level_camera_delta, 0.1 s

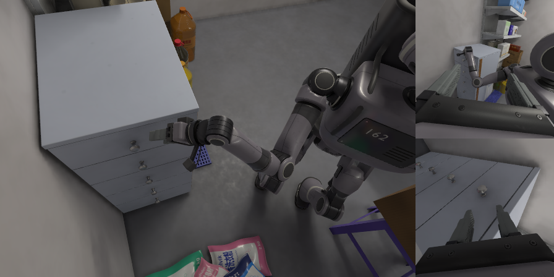R -87 631 332, -77 61 20, -64 -73 -23, 46. L 599 382 90, -82 7 56, 57 6 82, 94. Camera 767, 8 88 47, 100 -9 0

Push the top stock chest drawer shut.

R535466486500500500524 L500500501
